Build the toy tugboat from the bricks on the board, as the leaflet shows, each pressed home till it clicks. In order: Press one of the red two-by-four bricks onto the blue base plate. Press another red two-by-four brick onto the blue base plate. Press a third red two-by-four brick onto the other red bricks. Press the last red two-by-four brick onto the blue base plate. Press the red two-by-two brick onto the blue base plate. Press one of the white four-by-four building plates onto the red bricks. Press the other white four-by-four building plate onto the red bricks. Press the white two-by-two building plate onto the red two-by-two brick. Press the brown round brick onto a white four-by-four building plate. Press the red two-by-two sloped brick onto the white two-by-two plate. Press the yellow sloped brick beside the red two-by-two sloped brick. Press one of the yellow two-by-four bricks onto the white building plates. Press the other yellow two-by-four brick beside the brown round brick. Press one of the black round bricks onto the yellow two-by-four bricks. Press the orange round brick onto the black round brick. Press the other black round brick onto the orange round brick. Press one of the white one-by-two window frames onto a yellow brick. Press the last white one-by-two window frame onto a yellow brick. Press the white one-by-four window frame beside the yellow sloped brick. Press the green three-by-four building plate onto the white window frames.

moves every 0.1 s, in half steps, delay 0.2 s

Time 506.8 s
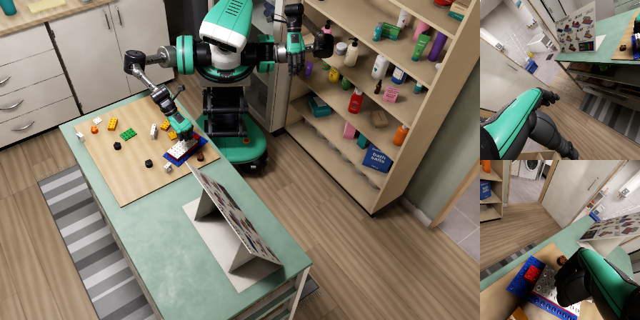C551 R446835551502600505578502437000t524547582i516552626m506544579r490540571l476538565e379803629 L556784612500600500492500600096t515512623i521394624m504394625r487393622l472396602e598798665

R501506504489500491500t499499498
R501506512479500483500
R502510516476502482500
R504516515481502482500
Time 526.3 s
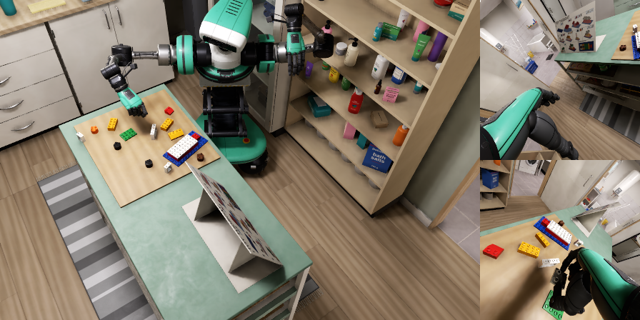C551 R395828575499600501576502435016t517525607i518567608m506545563r489543556l478542551e357816659 L556784612501600500492500600096t515512623i521394624m504394625r487393622l472396602e598798665

R618506470
R618504470e540456448
R619504472
R617508472499498498500
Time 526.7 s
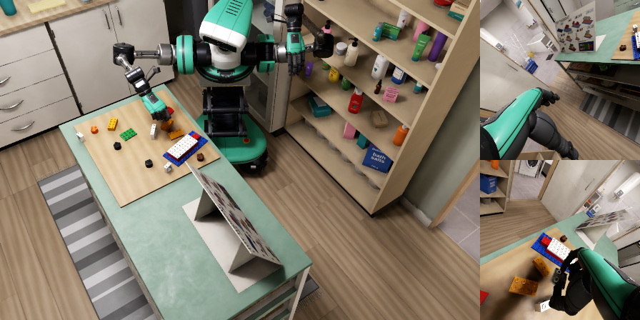C551 R420827569500600501577501436016t517525607i518567608m506545563r489543556l478542551e362808650 L556784612501600500492500600096t515512623i521394624m504394625r487393622l472396602e598798665

R611512474
R589526478
R557546482
R528556488
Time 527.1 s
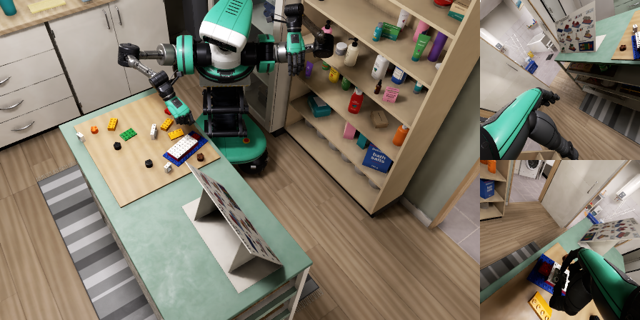C551 R446828564500600501578501437016t517525607i518567608m506545563r489543556l478542551e372800639 L556784612501600500492500600096t515512623i521394624m504394625r487393622l472396602e598798665

R509556493
R501540496
R499520496
hold
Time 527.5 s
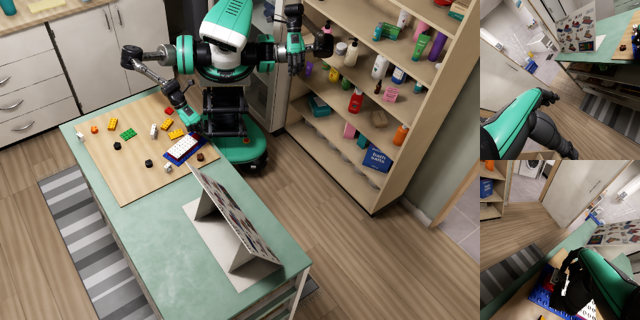C551 R454838562500600501578500437016t517525607i518567608m506545563r489543556l478542551e375801635 L556784612501600500492500600096t515512623i521394624m504394625r487393622l472396602e598798665

hold
hold
hold
R496516493502500493500
R493528491505498486500
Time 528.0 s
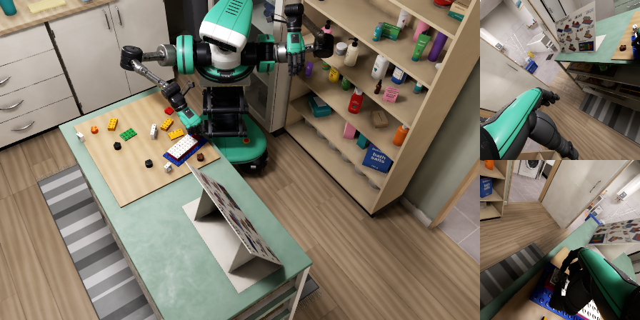C551 R454840562501600501578500437016t517525607i518567608m506545563r489543556l478542551e374801635 L556784612500600500492500600096t515512623i521394624m504394625r487393622l472396602e598798665

R493528491505498488500
R496520495
R499514496
R499512496
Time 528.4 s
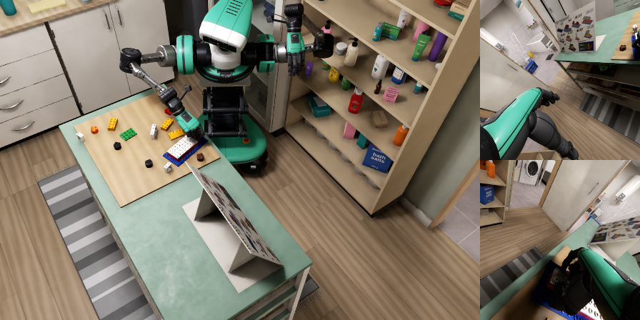C551 R454844561507600503578496437016t517525607i518567608m506545563r489543556l478542551e373805635 L556784612501600500492500600096t515512623i521394624m504394625r487393622l472396602e598798665

R497510497
hold
hold
hold
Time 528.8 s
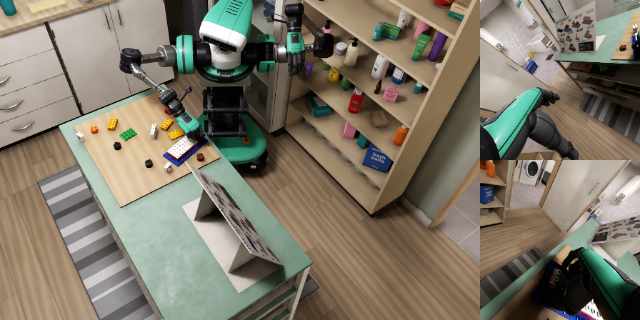C551 R454845561508600503578496437016t517525607i518567608m506545563r489543556l478542551e373805635 L556784612500600500492500600096t515512623i521394624m504394625r487393622l472396602e598798665

hold
R496504495
R496502493
R496504493
R496506495
R496506493
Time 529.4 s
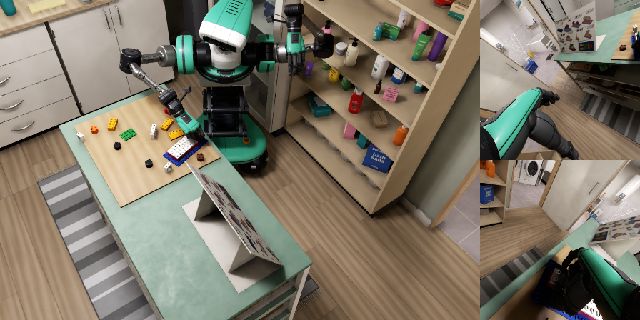C551 R453845561507600503578496437016t517525607i518567608m506545563r489543556l478542551e373805635 L556784612500600500492500600096t515512623i521394624m504394625r487393622l472396602e598798665

R497506490t502509497r500501500
R500506492
R500508494
R499514496
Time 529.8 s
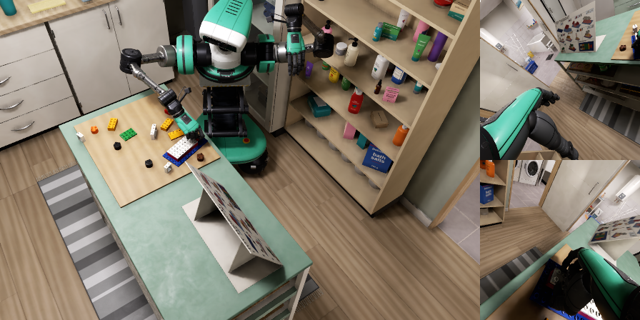C551 R453846560507600503578496437016t518525607i518567608m506545563r490543556l478542551e373805634 L556784612500600500492500600096t515512623i521394624m504394625r487393622l472396602e598798665

R499522498
R499528498
R499530496
R499526496
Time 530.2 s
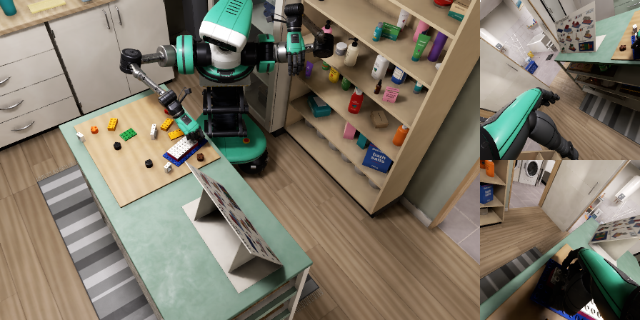C551 R453847560508600503578496437015t518526606i518567607m506545563r490543556l478542551e373805634 L556784612500600500492500600096t515512623i521394624m504394625r487393622l472396602e598798665

R499526496t501511498i502488495
Rt500512497i502486494
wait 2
R499514496t500506499i501492498
R499504496t501500500i500499500
R499502496t500499500i500501500
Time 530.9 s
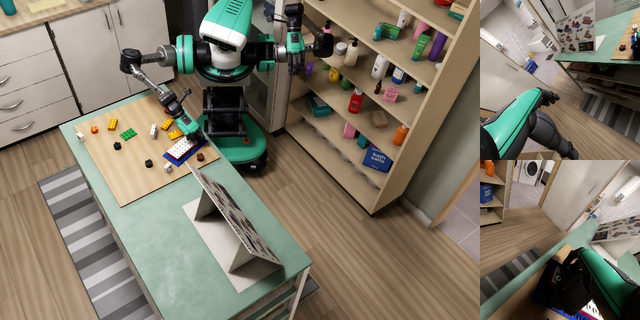C551 R453847560508600502578495437014t518527604i518567606m506545563r490543556l478542551e373806634 L556784612500600500492500600096t515512623i521394624m504394625r487393622l472396602e598798665

R499500496t500498500i500501500
R499492496t499497500i500501500
R499476496t499497500i500502500
R499450496t499495501i500505500m500499504r500498503l500499503e514474498
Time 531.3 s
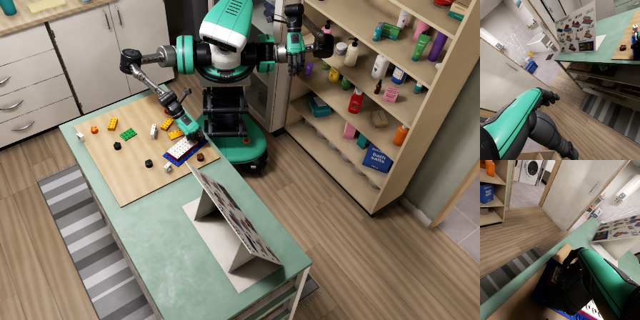C551 R453847560507600503578496437017t518525605i518569607m506545563r490543556l478542551e373805634 L556784612500600500492500600096t515512623i521394624m504394625r487393622l472396602e598798665

R499436496i499504500m500498507r500499503e516472498
R499456496t499497501m500498507r500498506l501498506
Rm500500506r500500504l501499503
Rm500501505l500500503
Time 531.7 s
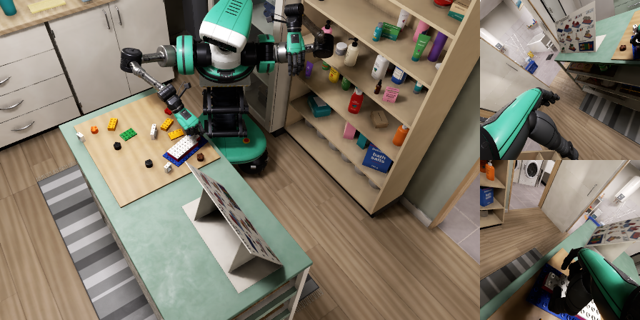C551 R453837560507600503578496437023t517520605i517573607m506543567r490542558l478541553e374803634 L556784612501600500492500600096t515512623i521394624m504394625r487393622l472396602e598798665

Ri500501501r500500502l500500502
Rr500500502
Rr500500502
Rt504502502i499503502m500500501
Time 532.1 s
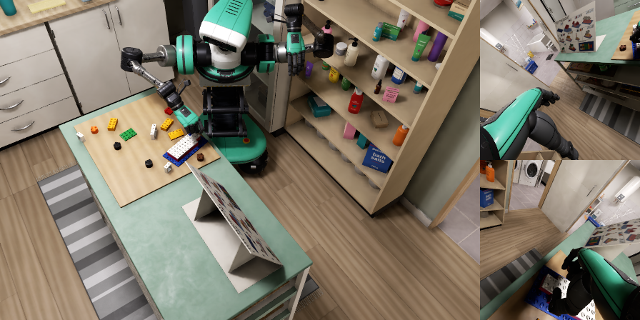C551 R453835560507600503578496437024t516519606i517574607m506544574r490542562l478540557e375803634 L556784612501600500492500600096t515512623i521394624m504394625r487393622l472396602e598798665

Rt524514504i499518507m499499515r500497505l501500502
Rt543533498i502542505m497529546r499506533l500499513
Rt546552484i505558491m497581544r495546555l493519540
Rt526561470i507545485m499602514r493599531l482561539
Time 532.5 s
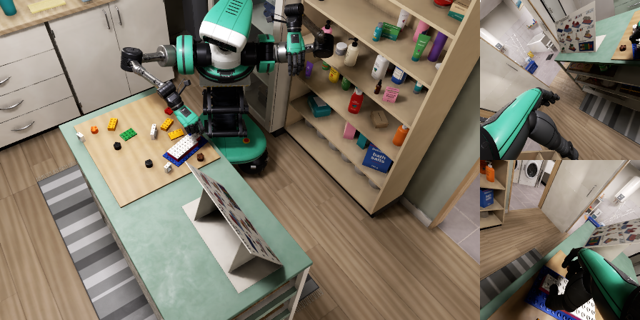C551 R453835560507600503578496437023t531526610i516586613m506542584r490539568l478539559e375803634 L556784612500600500492500600096t515512623i521394624m504394625r487393622l472396602e598798665

Rt501555467i509523486m501577486r494591504l479578515
Rt488535478i506508493r497554482l486561490
Rt493512492i502499501m500507494l495525487
Rt495495507i494477519m499481511r500494504l500505496
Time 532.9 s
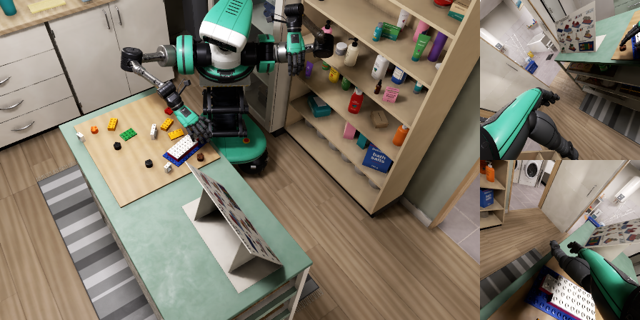C551 R453835560507600503578496437036t571588582i523638602m504640614r483625613l462593604e375803634 L556784612500600500492500600096t515512623i521394624m504394625r487393622l472396602e598798665

Rt493480513i491445529m499433515r502454517l503483510
Rt482466513i493419521m501404483r506413496l512441509
Rt471457503i497434507m503422458r507415460l518424479
Rt470461495i500464498m502463457r504450451l514443462
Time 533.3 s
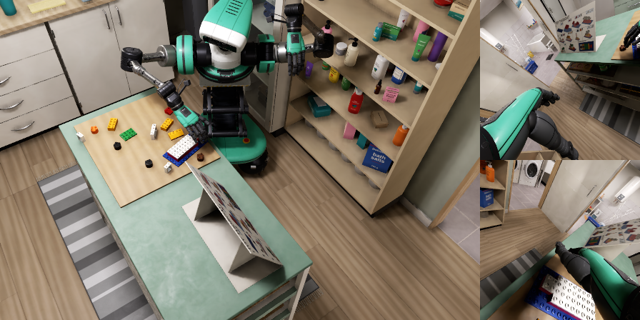C551 R453835560507600503578496437000t555590585i518604624m503602625r484609618l460607598e375803634 L556784612500600500492500600096t515512623i521394624m504394625r487393622l472396602e598798665

Rt480476494l509479465
Rt489488495i500496499m500498493l503498485
Rt495498495m500500495r500500494l502500494
R498504499495500497500t497498498r500501495l501500495
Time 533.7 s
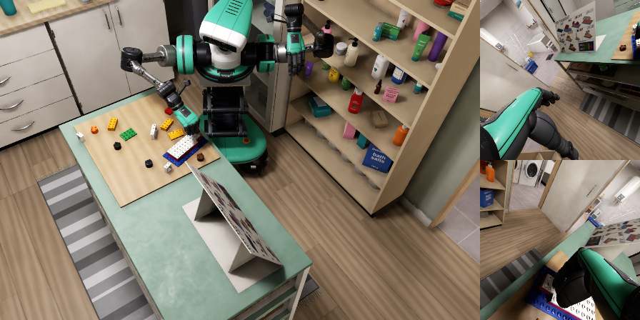C551 R453835560507600503578496437000t525547584i517553626m506543579r490540572l477538565e375803634 L556784612500600500492500600096t515512623i521394624m504394625r487393622l472396602e598798665

R496504501485502490500i500498499
R495506504478502487500t499499500
R493512504480500489500
R494520502487500491500i500499500
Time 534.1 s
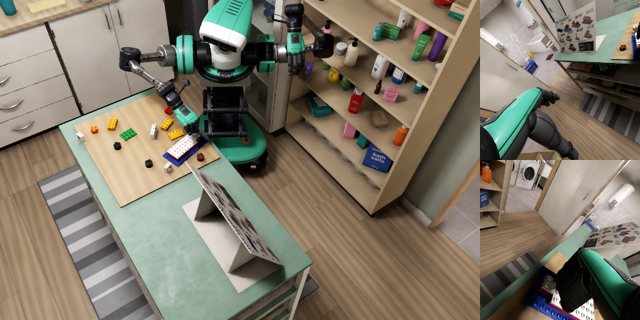C551 R453835560512599495577488437000t521544581i517548624m506544575r490540566l478538560e372804636 L557784612500600500492500600096t515512623i521394624m504394625r487393622l472396602e598798665

R498526499495500495500i500500501
R499530496i500499500
R499530496i500499500
R497528497i500501500
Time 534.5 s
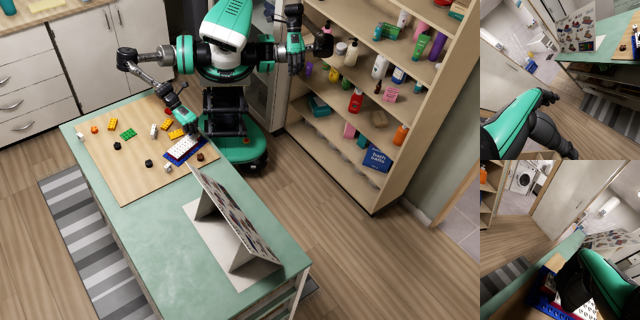C551 R453839561516598487576479439000t521544581i517548625m506544575r490540566l478538559e367808641 L556784612500600500492500600096t515512623i521394624m504394625r487393622l472396602e598798665

R497526497
R496524495
R496524495i500501500
R496518495
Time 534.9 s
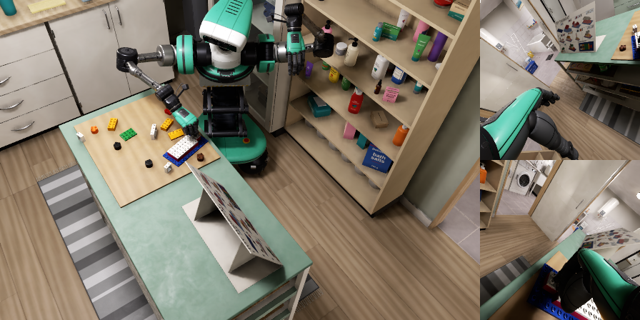C551 R453841561517598486576478439000t521544581i517546624m506544575r490540566l478538559e367809641 L556784612500600500492501600096t515512623i521394624m504394625r487393622l472396602e598798665

R497510497
R497506497
R497504497
hold
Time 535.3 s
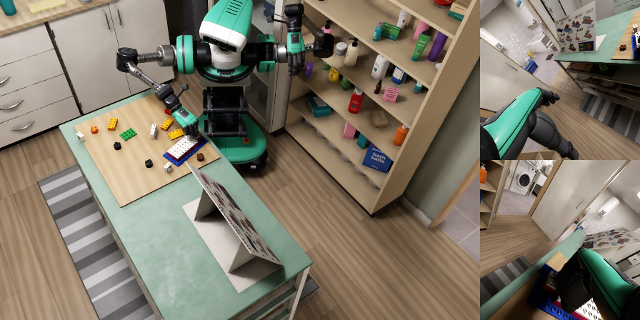C551 R453841561517598487576479439000t521544581i518546624m506544575r490540566l478538559e367809641 L557785612500600500492500600096t515512623i521394624m504394625r487393622l472396602e598798665

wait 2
R497502497i499502501
R497500497
R497496497i499504501
R498494494
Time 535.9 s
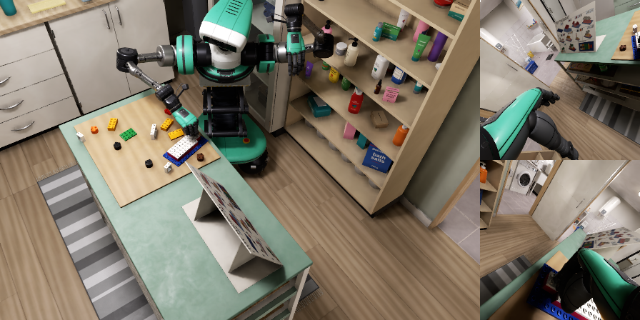C551 R453841561516598487576479439000t521544581i518546624m506544575r490540566l478538559e367808641 L556784612500600500492500600096t515512623i521394624m504394625r487393622l472396602e598798665

R499484496i500501500
R499474496i500502501
R497474497i500502501
R497480497i500502501
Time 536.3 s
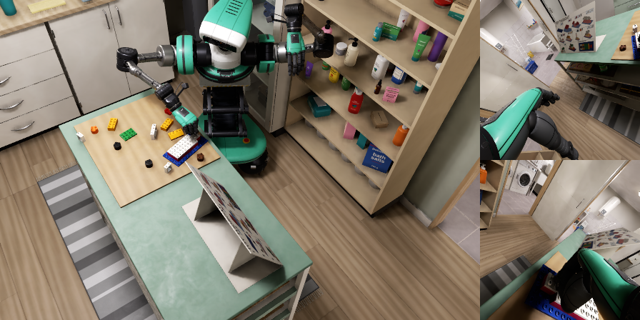C551 R453839561516598487576479439000t521544581i517547624m506544575r490540566l478538559e367808641 L556784612501600500492500600096t515512623i521394624m504394625r487393622l472396602e598798665

R497490497
hold
hold
hold
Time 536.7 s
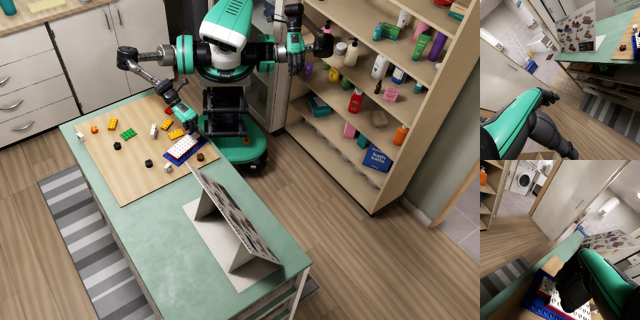C551 R453834561516598487576479439000t521544581i518548625m506544575r490540566l478538559e368806641 L556784612500600500492500600096t515512623i521394624m504394625r487393622l472396602e598798665

Rt500500508i499509503m500500504
Rt498491529i500528505m499504522
Rt495467542i501544503m499526543l500501500
Rt495449533i505546498m500552544
Rt496455515i504528497m501552527l501501500
Rt499472500i505517496m501535508
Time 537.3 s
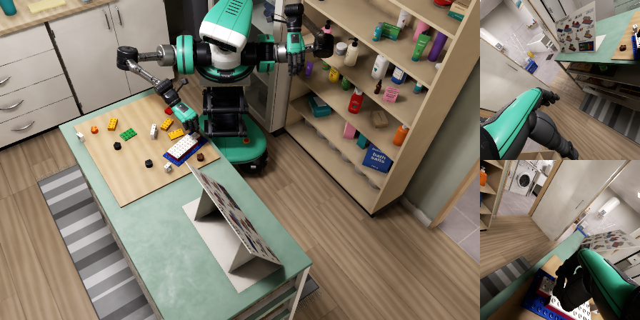C551 R453834561516598487576479439010t519536609i517573629m505548599r490540566l478538559e368806641 L556784612500600500492500600096t515512623i521394624m504394625r487393622l472396602e598798665

Rt499489498m501518500
hold
hold
hold
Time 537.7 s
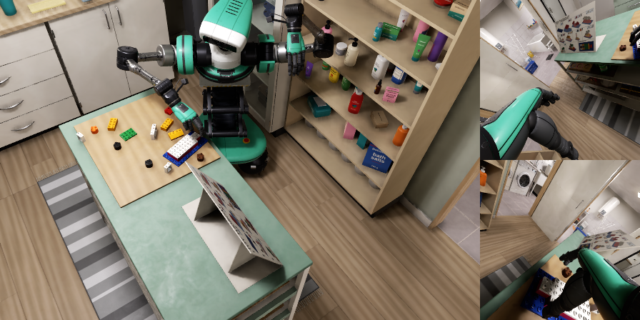C551 R453834561516598487576479439096t515490623i523605625m506602626r490540566l479539559e368806641 L556784612500600500492500600096t515512623i521394624m504394625r487393622l472396602e598798665

B502501500
B508505499
B516510498
B520512497
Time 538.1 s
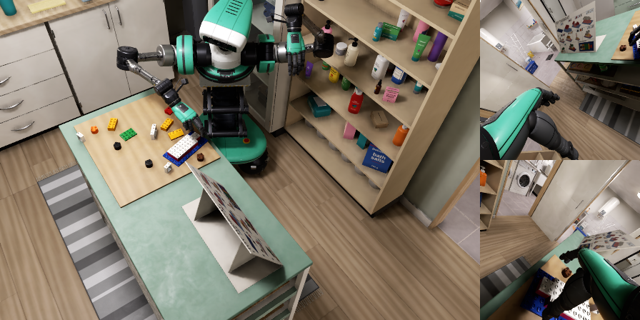C551 R453833561516598487576479439096t515488623i524606624m506606625r490540566l479539559e368806640 L557784612501600500492501600096t515512623i521394624m504394625r487393622l472396602e599798665

B517511498
B510506499
hold
hold
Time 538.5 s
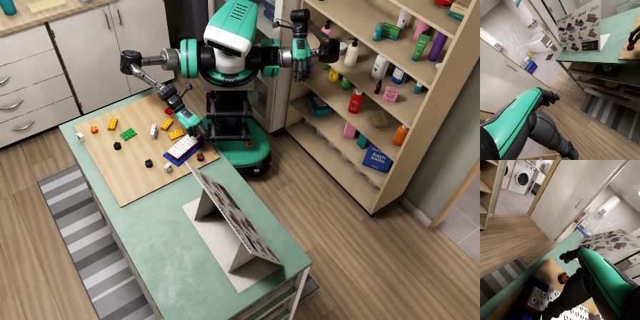C551 R458835552516598488576480438096t515488623i524606624m506606625r490540566l479539559e373806634 L562785603500600500493500600096t515512623i521394624m504394625r487393622l472396602e603798657

hold
hold
hold
hold
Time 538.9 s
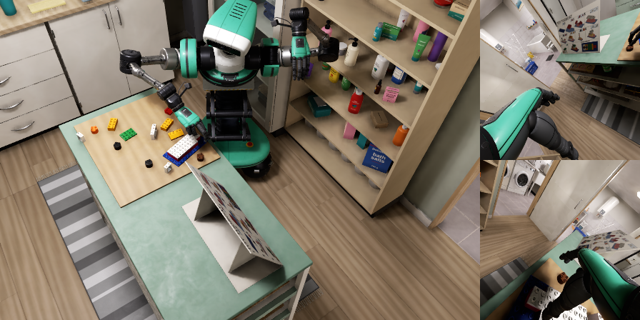C551 R457833553516598487576479438096t515488623i524606624m506606625r490540566l479539559e373806634 L561784604501600500493500600096t515512623i521394624m504394625r487393622l472396602e604797656

hold
R501502475505514505500t500503501i500496501m500496500 L496502499
R509504450511526509500t500509501i500491501m500491500
R516504438513530511500t500511501i500488501m500488500
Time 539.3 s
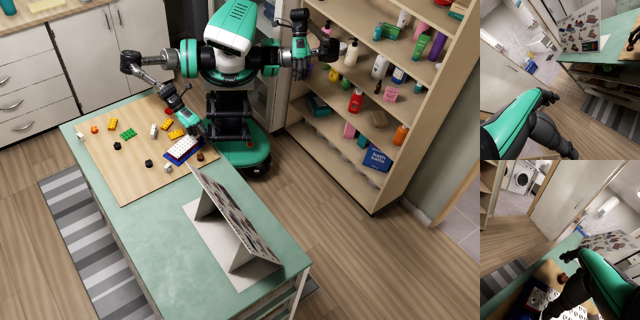C551 R457834553516598487575480437096t515488623i524606624m506606625r490540566l479539559e373806633 L561784604501600500493500600096t515512623i521394624m504394625r487393622l472396602e604798656

R516504438513532511500t500512500i500488500m500488500
R513504441514534513500t500511500i500489500m500488500
R510510445512532513500t500511500i500490500m500489500 L497500497
R507524459507522509500t501510500i500496500m500495500r500500499
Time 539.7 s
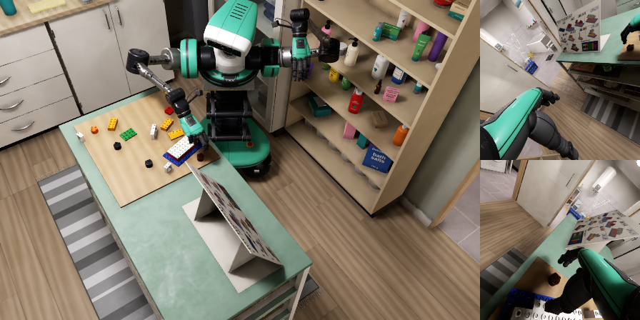C551 R460834541506600495560493420075t515501624i524591626m506592625r490540566l479539559e383798625 L561785604501600500493500600096t515512623i521394624m504394625r487393622l472396602e604798656

R505534474503510503500t500502500r500499500
R501524487t500504500i500498500m500497500r500499500
R498510494t501514499i500492500m500491499r500500498l500500498
Rt500502500i500499500m500499500r500501500l500499500
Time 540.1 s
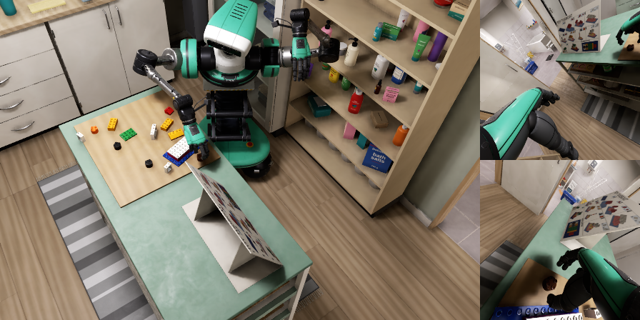C551 R462838534500600500549500413059t515510624i524585626m506585625r490540566l479539559e393795619 L561785603501600500493500600096t515512623i521394624m504394625r487393622l472396602e604798656

Rt500497500i500501500m500501500l500500501
Rr500500501
Rt500496500m500501500
Rt500498500
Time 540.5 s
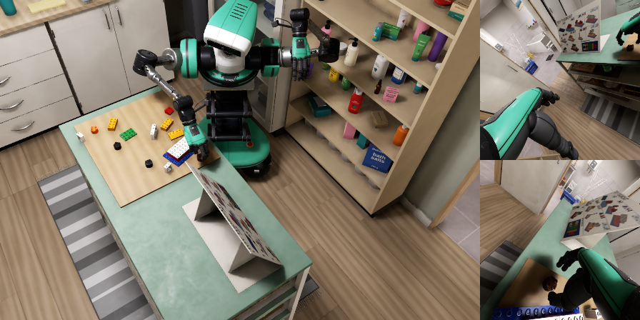C551 R462839534500600500549500413054t515514624i524582626m506582625r490541566l478539559e393795619 L561785604500600500493500600096t515512623i521394624m504394625r487393622l472396602e604798656

hold
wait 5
R499520496500504500500t500505500i500495500m500495500
R496538495500506500500
R496542495t500505500i500495500m500495500
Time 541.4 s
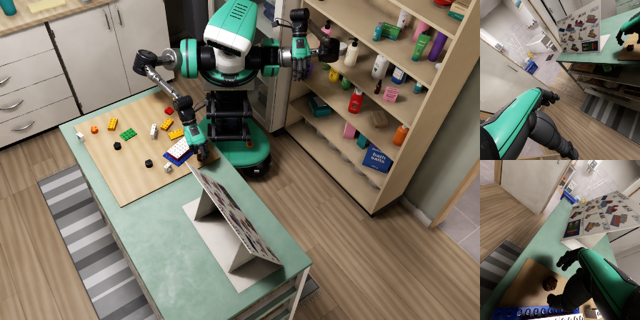C551 R462839534500600500548500412057t515511624i524583626m506582625r490540566l478539560e393795619 L561785604500600500493500600096t515512623i521394624m504394625r487393622l472396602e604798656

R497536497t500504500i500495500m500495500
R499522496t500504500i500495500m500495500
Rt500504500i500494500m500495500
Rt500504500i500494500m500495500
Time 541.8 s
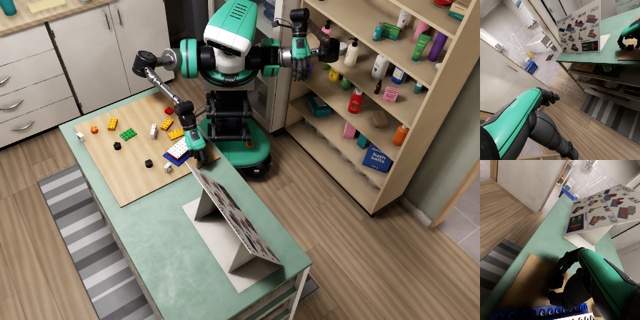C551 R461847534500600500546500411044t515517624i524576626m506575625r490540566l478539560e393796618 L561785603500600500493500600096t515512623i521394624m504394625r487393622l472396602e604798656

Rt500504500i500494500m500495500
Rt500504500i500494500m500495500
Rt500504500i500494500m500495500
Rt500505500i500494500m500495500
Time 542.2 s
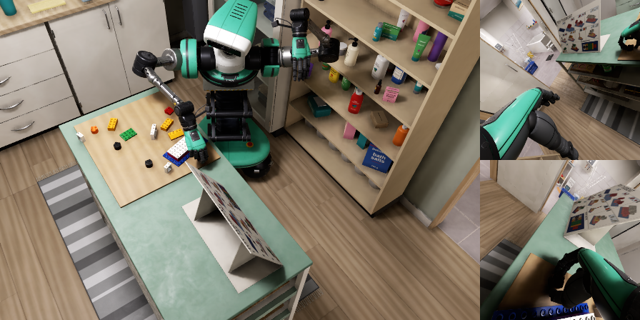C551 R461847534500600500546500411032t515522624i524568626m506569625r490540566l478539560e393797618 L561785604500600500493500600096t515512623i521394624m504394625r487393622l472396602e604798656

Rt499500500i500494500m500495500
Rt500505499i500497499m500498499
Rt501515497i499494498m500495498r500500498l501500498
Rt502525493i498491496m500493496r500500497
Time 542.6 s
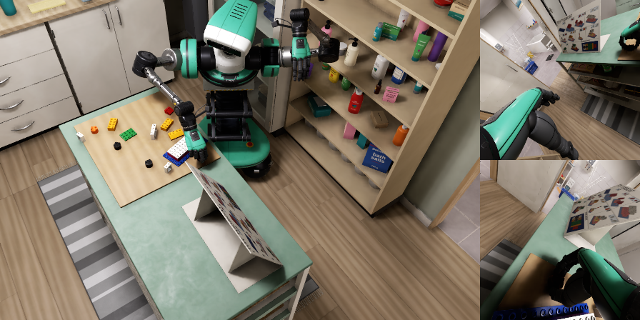C551 R461847534500600500546500411027t515522625i524563626m506565626r490540566l478539560e393797618 L561785604500600500493500600096t515512623i521394624m504394625r487393622l472396602e604798656

Rt503525493i498489496m499491496l501500497
R497500497t503525493i498487496m499488496r500500497
R497478497t503523493r500500497l501500497
R497454497
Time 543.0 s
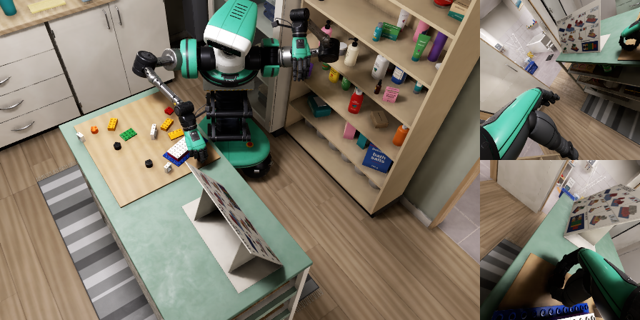C551 R461847534500600500546500411024t515525624i524564625m506565625r490540563l479539557e393797618 L561785604500600500493500600096t515512623i521394624m504394625r487393622l472396602e604798656

R489438499t502524493r500500497l500500498
R475438501502496499500l500500498
R458454499502484499500
R444476499502472499500m500489495r500501498l500501498
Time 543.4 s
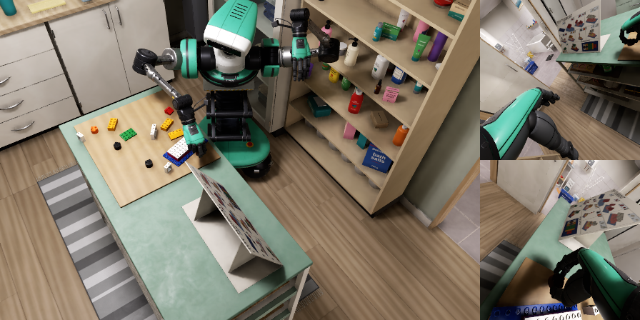C551 R460836534500600500547500412024t515525625i524563626m506564625r490540560l479539554e393794619 L561785604500600500493500600096t515512623i521394624m504394625r487393622l472396602e604798656

R432490502502468499500
R424496502502468499500
R422500503502468499500r500501498l500501499
R428504501502468499500
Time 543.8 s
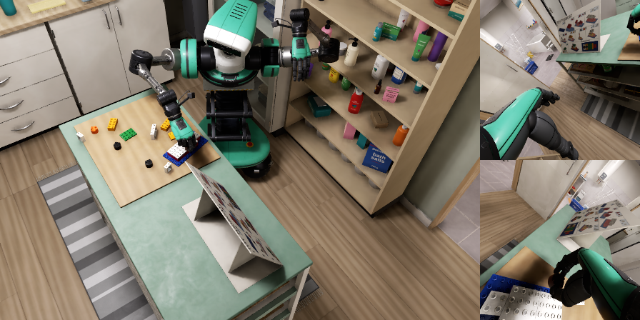C551 R447830535500600500563500422024t515525625i524563626m506564625r490541558l479540552e388797622 L561785603500600500493500600096t515512623i521394624m504394625r487393622l472396602e604798656

R448514500502476499500
R468526498502488499500r499502499l500501499
R486520495500494500500
R495510495500498500500
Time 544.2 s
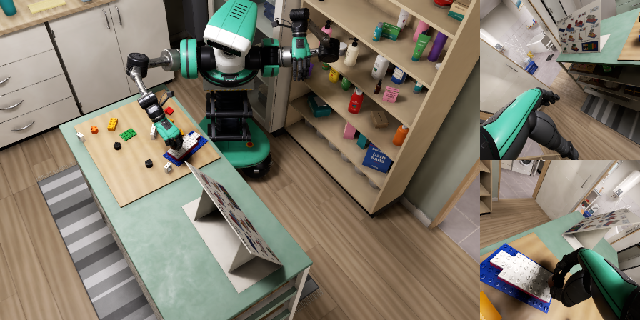C551 R434832536500600501577501436024t515525625i524563626m506564625r490541556l478541551e383802623 L561785604500600500493500600096t515512623i521394624m504394625r487393622l472396602e604798656

hold
hold
hold
R502518493
R506530492
